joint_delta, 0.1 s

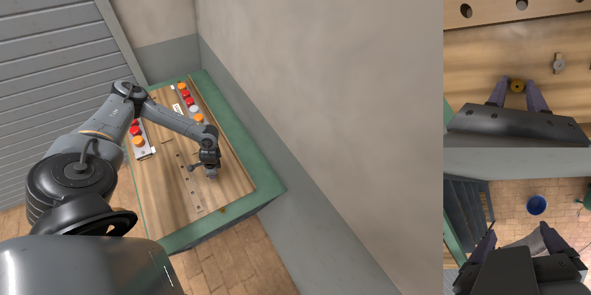R joints -35 132 16 130 -49 9 153, 363 -336 267, 0 0 -100, 0 -100 0, 94. L joints 49 64 -87 109 -61 -27 102, 325 330 28, 0 0 -100, 43 90 0, 40. Torso joints 595. Base. Head 55 61. Camera 197 54 831, 27 40 -87, 82 -57 0

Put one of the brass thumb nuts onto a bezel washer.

L500500500499500501499478 B500500500
